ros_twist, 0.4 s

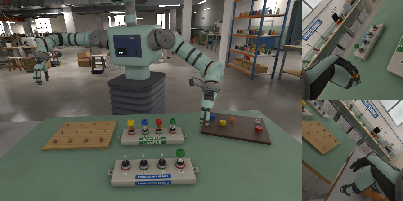R 429 -330 203, 0 -1 -100, 94 34 0, 50, tips 12 8 105, 20 71 106, 5 70 106. L 422 524 114, -1 0 -100, -99 -14 1, 10, tips 12 -27 104, 21 -48 106, 5 -51 105. Base. Camera 1058 604 457, -84 -40 -37, -41 91 -3

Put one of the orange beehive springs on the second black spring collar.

right_twist: {linear: {x: 0.000, y: 0.000, z: 0.000}, angular: {x: 0.00, y: 0.00, z: 0.00}}
right_gripper: {position: 0.051}
right_thumb: {thumb_x: 0.000, thumb_y: 0.000, thumb_z: 0.000}
right_index: {index_x: 0.000, index_y: 0.000, index_z: 0.000}
right_middle: {middle_x: 0.000, middle_y: 0.000, middle_z: 0.000}
left_twist: {linear: {x: 0.202, y: -0.110, z: 0.001}, angular: {x: -0.01, y: 0.01, z: -0.05}}
left_gripper: {position: 0.000}
left_thumb: {thumb_x: 0.000, thumb_y: 0.000, thumb_z: 0.000}
left_index: {index_x: 0.000, index_y: 0.000, index_z: 0.000}
left_middle: {middle_x: 0.000, middle_y: 0.000, middle_z: 0.000}
cmd_vel: {linear: {x: 0.000, y: 0.000}, angular: {z: 0.000}}
